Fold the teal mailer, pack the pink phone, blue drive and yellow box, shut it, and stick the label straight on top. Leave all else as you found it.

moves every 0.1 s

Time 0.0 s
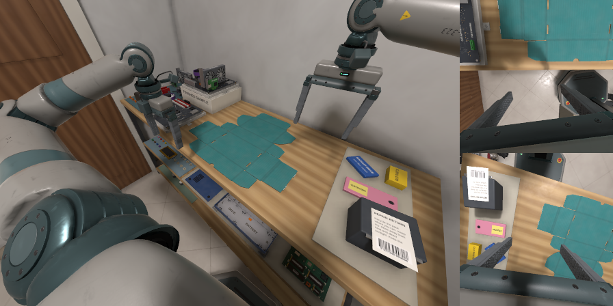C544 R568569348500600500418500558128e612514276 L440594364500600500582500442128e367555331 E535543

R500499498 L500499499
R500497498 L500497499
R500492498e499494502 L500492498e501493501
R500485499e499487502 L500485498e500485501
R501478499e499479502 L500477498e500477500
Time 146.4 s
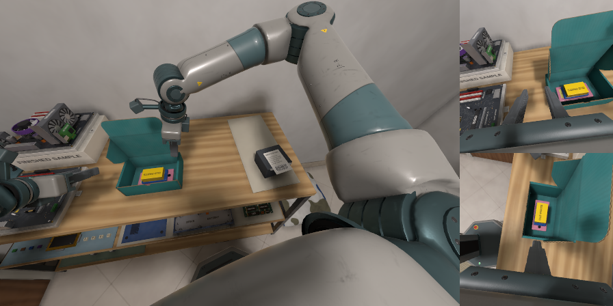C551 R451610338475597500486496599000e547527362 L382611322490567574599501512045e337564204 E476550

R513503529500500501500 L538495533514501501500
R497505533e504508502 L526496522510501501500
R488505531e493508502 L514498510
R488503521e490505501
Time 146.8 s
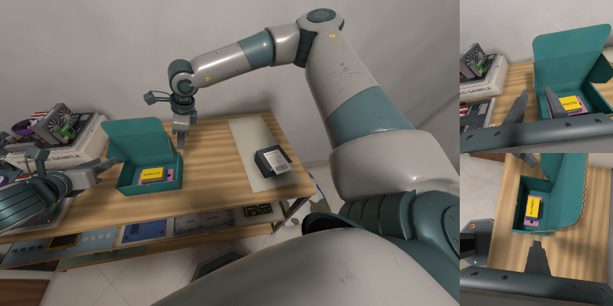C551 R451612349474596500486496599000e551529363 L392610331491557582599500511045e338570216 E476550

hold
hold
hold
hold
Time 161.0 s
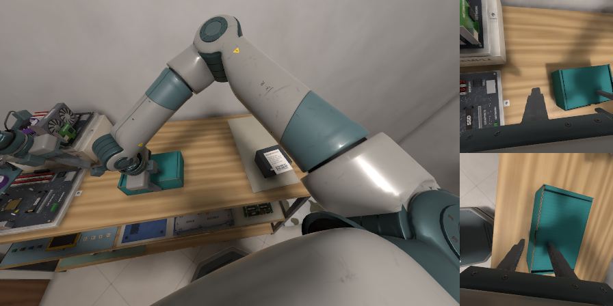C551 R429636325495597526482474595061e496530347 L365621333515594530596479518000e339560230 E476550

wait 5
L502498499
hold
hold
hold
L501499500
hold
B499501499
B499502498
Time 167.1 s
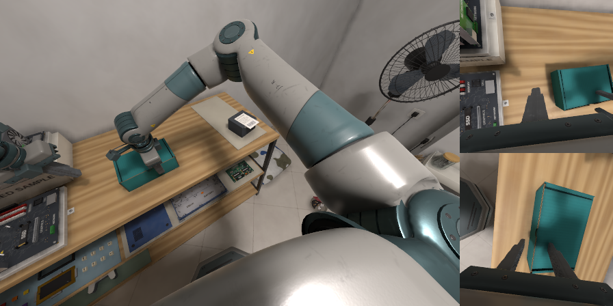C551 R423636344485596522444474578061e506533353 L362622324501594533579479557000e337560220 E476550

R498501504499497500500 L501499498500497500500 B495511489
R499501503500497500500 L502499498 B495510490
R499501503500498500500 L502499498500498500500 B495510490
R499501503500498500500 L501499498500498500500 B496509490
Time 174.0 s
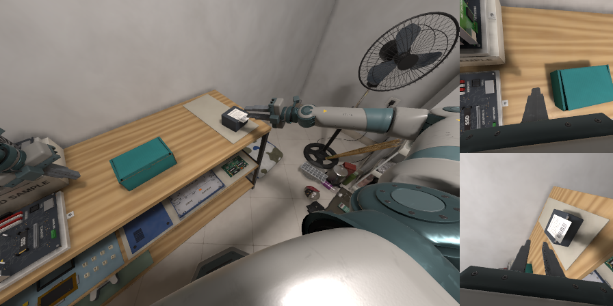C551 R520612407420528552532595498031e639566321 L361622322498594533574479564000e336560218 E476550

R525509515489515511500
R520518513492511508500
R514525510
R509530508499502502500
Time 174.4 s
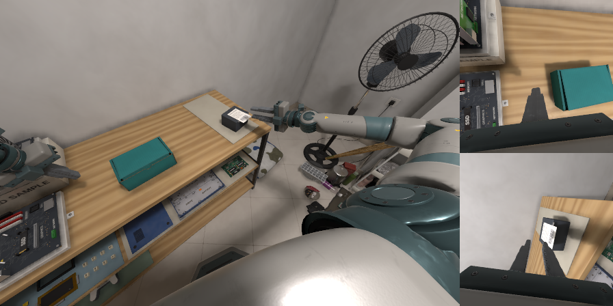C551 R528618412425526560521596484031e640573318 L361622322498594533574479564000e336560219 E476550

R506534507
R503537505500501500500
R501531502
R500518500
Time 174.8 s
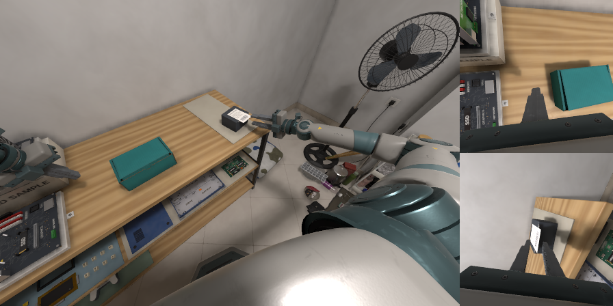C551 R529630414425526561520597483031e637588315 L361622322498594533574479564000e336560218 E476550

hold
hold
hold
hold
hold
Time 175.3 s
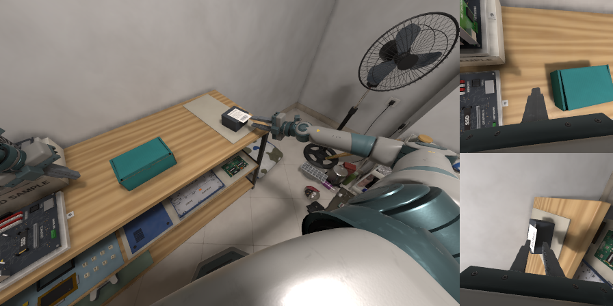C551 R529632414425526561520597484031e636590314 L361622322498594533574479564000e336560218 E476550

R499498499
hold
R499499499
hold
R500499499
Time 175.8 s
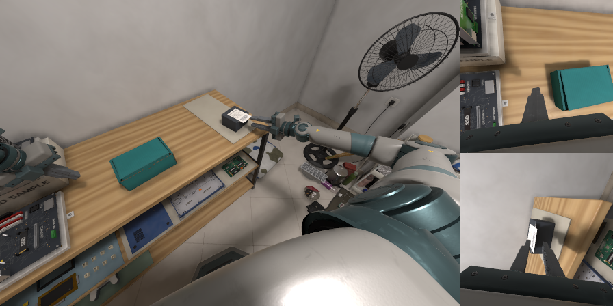C551 R528632414425526561520597483031e636589315 L361622322498594533574479564000e336560218 E476550

hold
hold
R495499503
R489499507
R485500511
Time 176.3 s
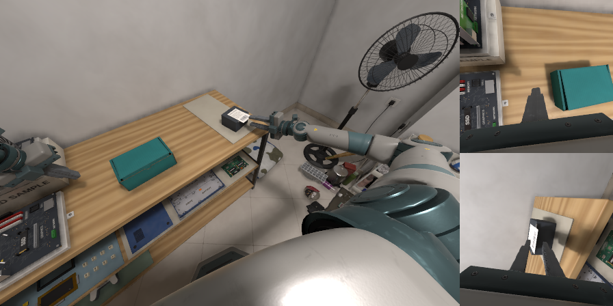C551 R526632416425526561520597484031e635589317 L361622322498594533574479564000e336560219 E476550

R484500512
R484499511
R486499511
R491499507
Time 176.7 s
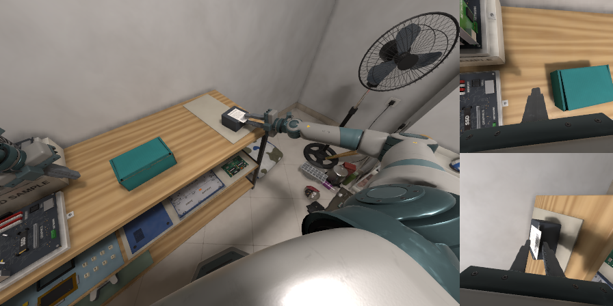C551 R520632420425526561520597484031e631588323 L361622322498594533574479564000e337560218 E476550

R496499503
hold
hold
hold
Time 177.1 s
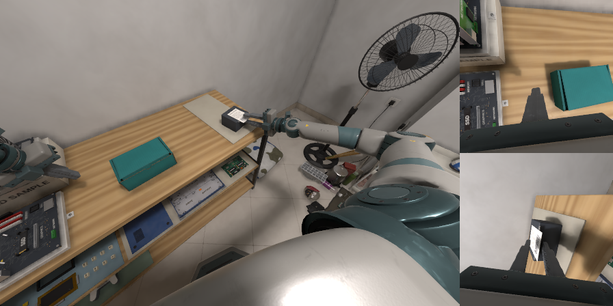C551 R520632421425526561520597483031e630588324 L361622322498594533574479564000e336560218 E476550

R500499499500500500468
hold
hold
hold
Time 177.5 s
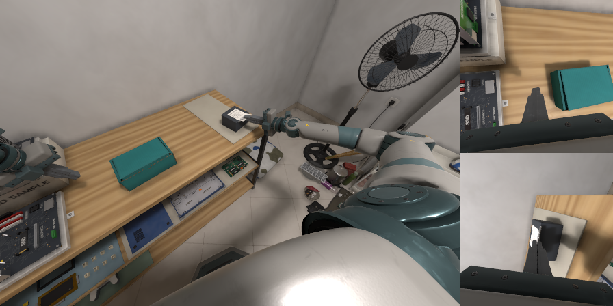C551 R520632421425526561520597484000e630588324 L361622322498594533574479564000e337560219 E476550

hold
hold
hold
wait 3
R507479493
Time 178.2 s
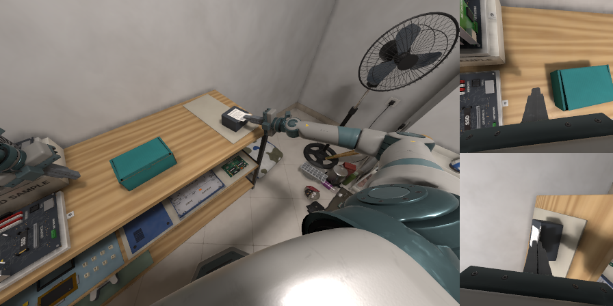C551 R520631421425526561520597484000e630588324 L361622322498594533574479564000e337560218 E476550

R513458487
R515443481
R510445479500499500500
R491458478500493500500
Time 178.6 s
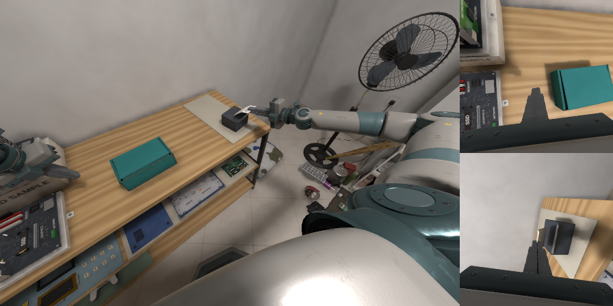C551 R524613415425526561520597484000e636570323 L361621322498594533574479564000e336560219 E476550

R468475477500485500500
R450489477500479500500
R443496477500477500500
R441498477500476500500
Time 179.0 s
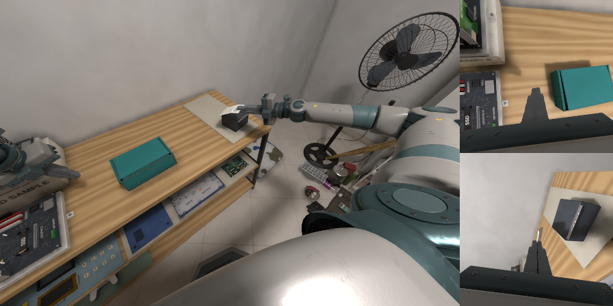C551 R506609407412526540524597489000e633570328 L361622322498594533574479564000e336560218 E476550

R441498476500476500500
R441499476500477500500e461516533
R441499477500477500500
R441499477500477500500 L505493502499500500500
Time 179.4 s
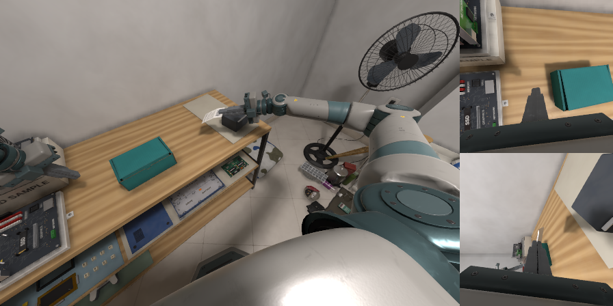C551 R485609399404526513526596497000e619575339 L361621322498594533574479564000e337560218 E476550

R442499477500477500500 L511485507498500500500
R442499477500477500500 L517478511497501500500
R443500477500477500500 L519476513497501500500
R442499477500477500500 L520478514497501500500
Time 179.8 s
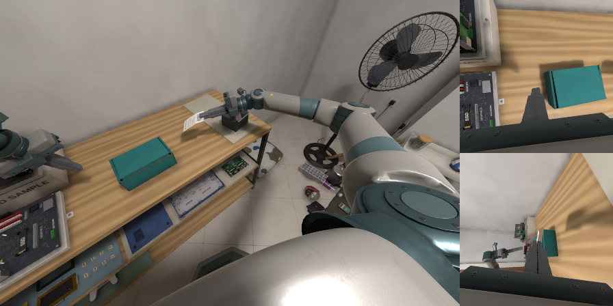C551 R463609390405526484526597504000e600581351 L367614326498595530574481564000e337557225 E476550

R442499477500477500500 L522482515497500500500
R441499477500477500500 L524485516497500500500
R442500477500478500500 L525486517497501500500
R443501475500478500500 L525489517497501500500
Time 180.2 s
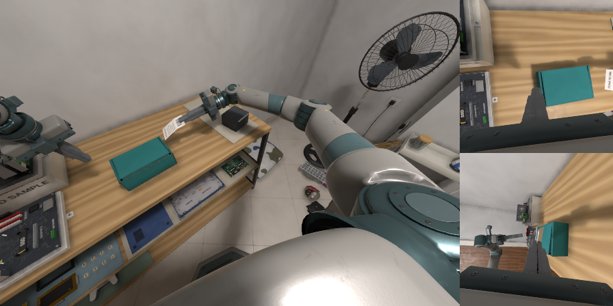C551 R442609382414526457523597511000e572584359 L375609332499597526575484565000e340555237 E476550

R444503472500478500500 L526493518497501500500
R447507468501481500500 L526497518497500500500e512494535
R449512464501485500500 L526498519497500500500
R454515462 L527498518497500500500
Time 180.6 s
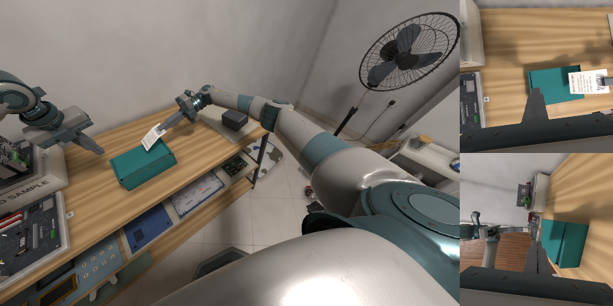C551 R422613370426526438520597516000e542584360 L385608339499598522575486565000e344553249 E476550

R458515462500496500500 L528498518497501500500
R465513467e473508492 L528499518497501500500
R471511473e478507492 L527499519497501501500
R482506483e486504495 L521499514
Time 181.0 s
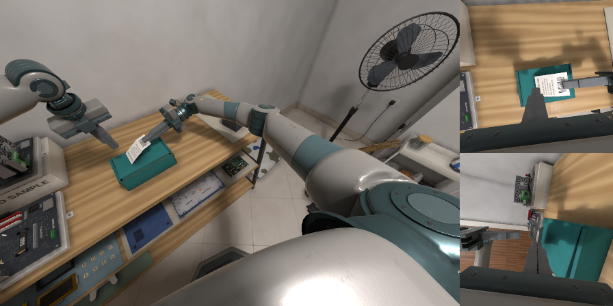C551 R409618359427526436520597517000e531587357 L394608346499598518575490565000e350552261 E476550

R492503492e492502496
hold
hold
hold
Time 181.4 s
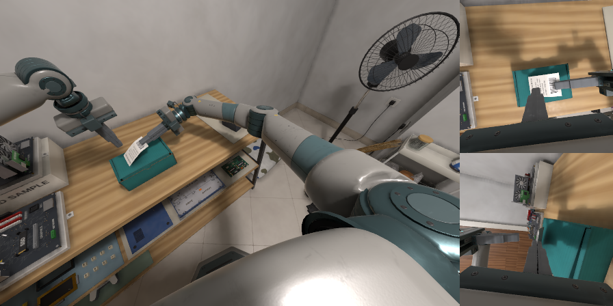C551 R408618358427526437520597517000e529588356 L396608347498598517575490565000e352552264 E476550

hold
hold
R502499499
R503499499
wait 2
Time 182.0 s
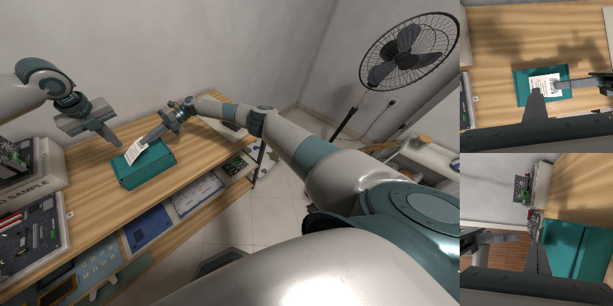C551 R408618358427526437520597517000e530588356 L396608347498598518575490565000e352552264 E476550

hold
R501503498 L501506500
R501507497501501499500 L501513500
R502511497502501499500 L501518499
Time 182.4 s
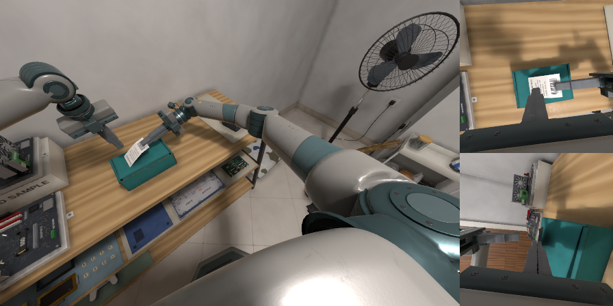C551 R408620358427527437520596517000e530588356 L396611348498598518575490565000e352553264 E476550

R503512500502500498500 L501518499
R505513501502500498500 L501518499
R506513502502500497500 L501518499500500499500
R506513503503500497500 L501518499
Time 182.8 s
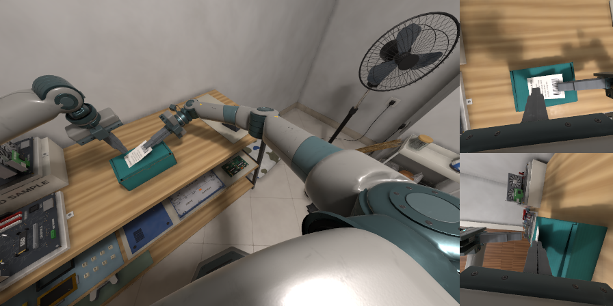C551 R410625358428530438523595520000e530589356 L396618347499598517575489565000e351557264 E476550

R505512503503500496500 L501518499
R503508501 L501518499
L501517499
R501500499501500500500 L501511499
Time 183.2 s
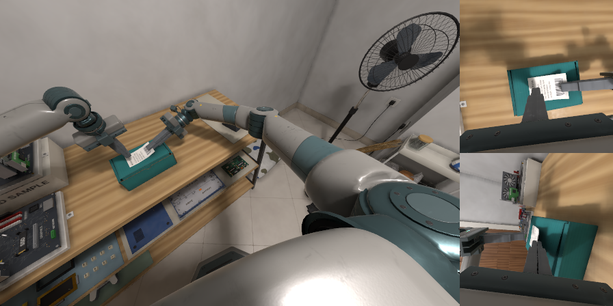C551 R410628359429534439526594522000e530589356 L396625347499598517575489565000e351561263 E476550

hold
hold
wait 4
R501499498
hold
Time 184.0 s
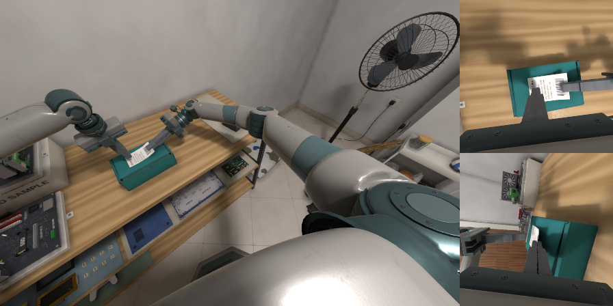C551 R410628359429534439526594522000e530589356 L396625347499598517575489565000e351562263 E476550

hold
hold
L501509499499499501500
L501518499
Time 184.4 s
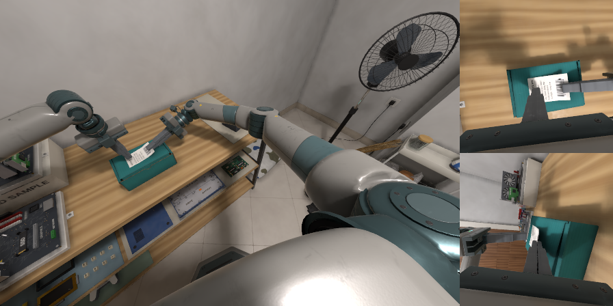C551 R410628359429534439526594522000e530589356 L396627347499599517575490565000e351562263 E476550

L502521499e503510503
L501515499e502506502
L501511499
L501510499
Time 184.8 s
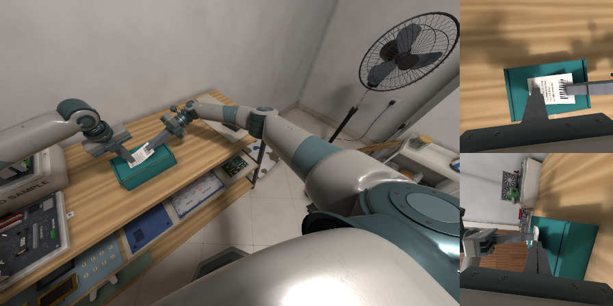C551 R410628359429534439526594522000e530589356 L396633347499599517575490566000e352565264 E476550

hold
L500504499
hold
hold
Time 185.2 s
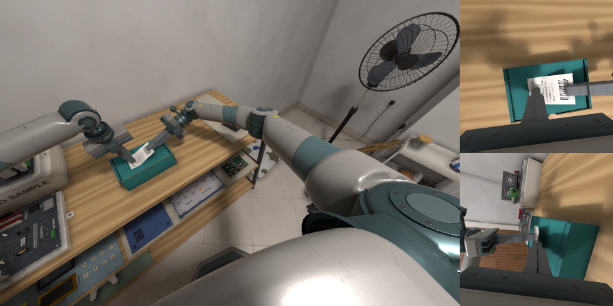C551 R410628359428534439526594523000e530589356 L396633348499599517575490566000e352566264 E476550

hold
R502498500499500499512
R502496500
R502495500
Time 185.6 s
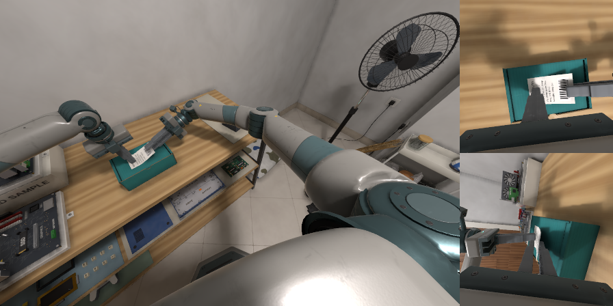C551 R410628359429534439526594522012e530589356 L396634348499599517575490566000e352566264 E476550

R502495501500500500500
R504496502
R512493509
R522487517 L500502499
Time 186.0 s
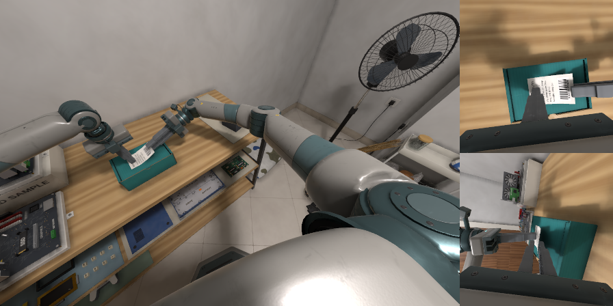C551 R412626361429534439526594522012e531588357 L396634347499599517575490566000e352566264 E476550

R527479523 L501494500
R527474522 L504486502
R525470519 L515486512
R524467518 L525493519
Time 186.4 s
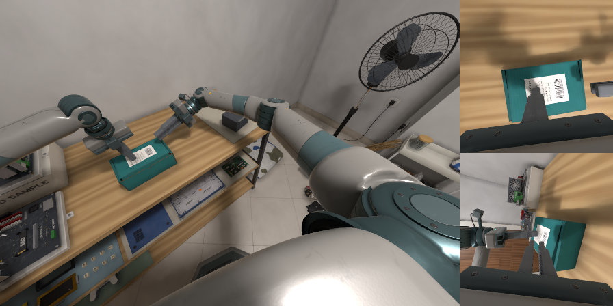C551 R422617369428534439526594522012e538583360 L399630350499599516575490566000e353564266 E476550

R524466518 L523503517
R522468517 L513508510
R515478510 L504510502
R507489503 L501510499
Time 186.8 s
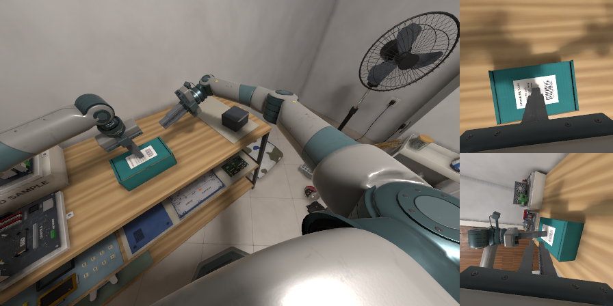C551 R428607375428534439526594522012e543577362 L403633353498599516575491566000e357566271 E476550

L500507499
hold
hold
L500502499
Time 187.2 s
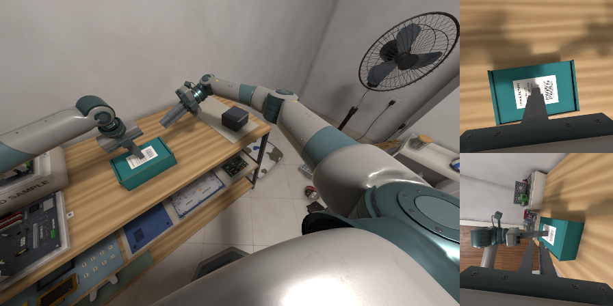C551 R428607375429534439526594522012e543577362 L403634354498599517575490566000e357567271 E476550

L501494500
R500499499 L504486502e503491506
L515486512e510491515
L525493519
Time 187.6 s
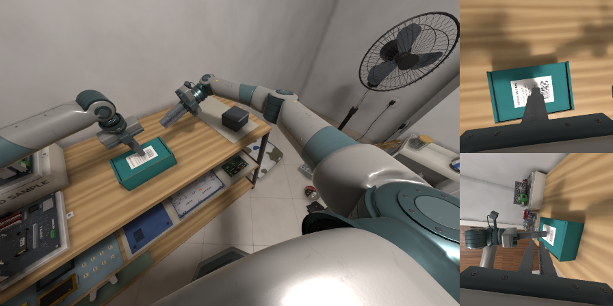C551 R428607375429534439526594522012e543576362 L406630356499599516575490565000e358564273 E476550

L523503517
L512507510
L503510502
L499509499501500500500
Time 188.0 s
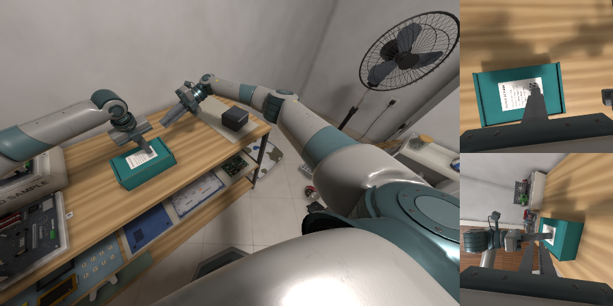C551 R428607374429534439526594522012e543576362 L410633360498599516575490566000e363565278 E476550

L500506498
hold
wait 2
L500501498
L500499498
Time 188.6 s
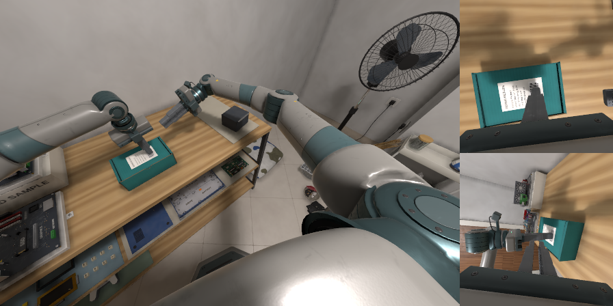C551 R428607375429534439526594522012e543577362 L410633360498599517575490565000e362566278 E476550

L500497498
L500496498
L500495498
L500494499
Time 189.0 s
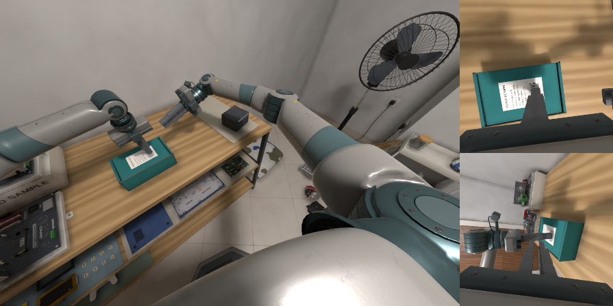C551 R428607375429534439526594522012e543576362 L410633359498599517575490565000e362566278 E476550

L501494499
L501495500
L501496499
hold
